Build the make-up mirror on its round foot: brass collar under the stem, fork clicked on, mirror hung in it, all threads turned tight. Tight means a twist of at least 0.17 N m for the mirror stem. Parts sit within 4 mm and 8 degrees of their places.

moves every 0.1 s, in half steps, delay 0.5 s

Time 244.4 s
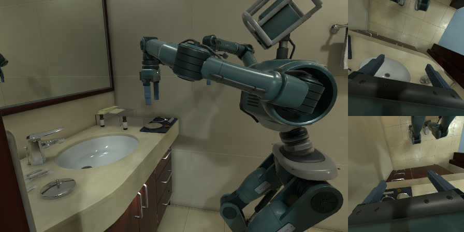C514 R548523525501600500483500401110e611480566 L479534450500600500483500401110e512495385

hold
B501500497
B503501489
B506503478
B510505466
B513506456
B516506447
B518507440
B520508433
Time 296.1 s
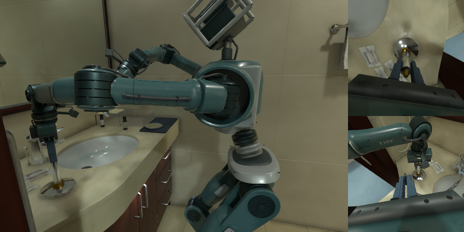C514 R438525413445561443429500570007e490482516 L400572401501600500553500415023e459509356

hold
L501512498500514500500
L501512498500524500500e500498500
L501512498500520500500
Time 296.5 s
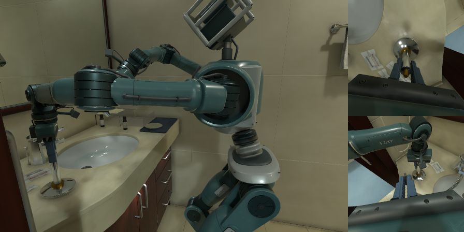C514 R438525413445561443429500570007e490482516 L400572401500600500539500408023e459510356

hold
hold
hold
L501512498500502500513
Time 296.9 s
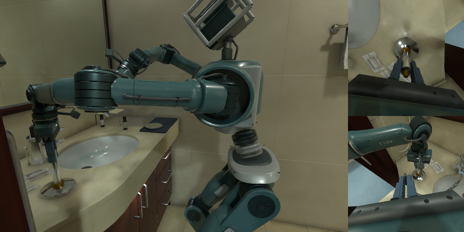C514 R438525413445561443429500570007e490483516 L400572401500600500532500405024e459509356

hold
hold
hold
L502490501
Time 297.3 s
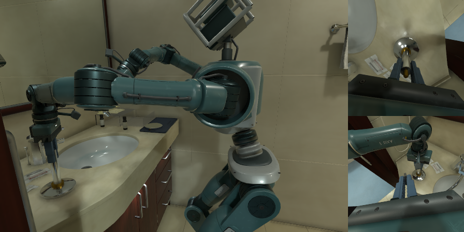C514 R438525413445561443429500570007e490483516 L400572401500600500527500404023e459509356

L500474500
L501452503501498498500
L502430505501494498500
L510428513504480495500
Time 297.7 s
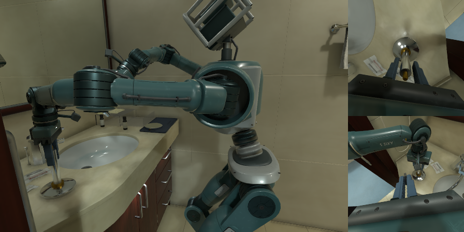C514 R437525413445561443429500570007e490483516 L400574401500600500526500404036e459509356

L521442523508458490500
R500502500 L532462534511436483506
R499504502 L539474542512420475500
R499510502 L544478546510414470500e504488501
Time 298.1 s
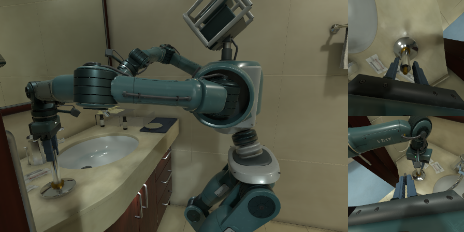C514 R437525413445561443429500570007e490483516 L400568401501600500527500404036e460507356

R499516502 L544480546508414469500e500492500
R500518500 L543478548505412465500e500494500
R500518500 L544478546501414460500
R500518500 L544478546498416456500
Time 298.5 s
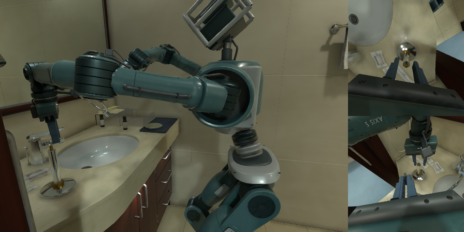C514 R437525413445561443429500570007e490483516 L404555406507600506554502416038e460503357

R499518502 L544478546494418455500
R499520502 L542476545491420451500
R499520502 L542476545490424449500
R499516502 L536480538491434453500e503490499
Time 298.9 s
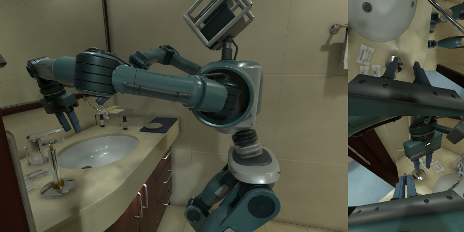C514 R437528414445561443429500570007e490484516 L414551416521595521593487466042e461501357

R500510500 L526486528491452464500
R500506500 L515490517494472478500
hold
L502500501
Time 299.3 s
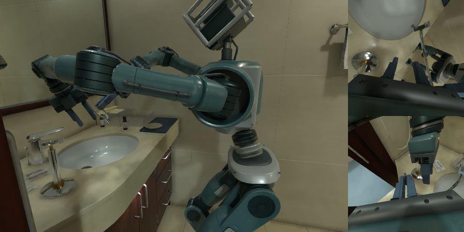C514 R437533414445561443428500570007e488487516 L425545427537586537582452532042e461500357

L500500500500500500500
L500500500
hold
L502506501
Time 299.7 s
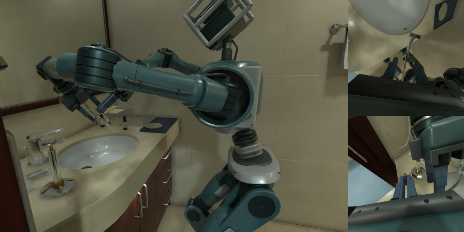C514 R437535414445561443429500570007e488488516 L429542432543579544556439556042e461499357

L507512503498502499500
L514522508495504496500
L519532512495506496500
L521536513495504496500
L519530512496502499500
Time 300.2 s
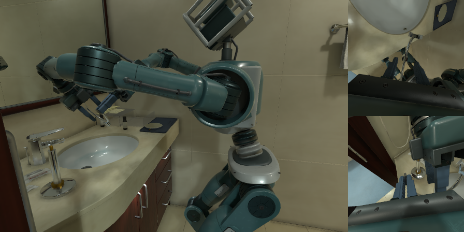C514 R437535414445561443428500570007e488488516 L430542432543579544555438557042e461499357

L515522510
L510514508
L505508504
L502504501
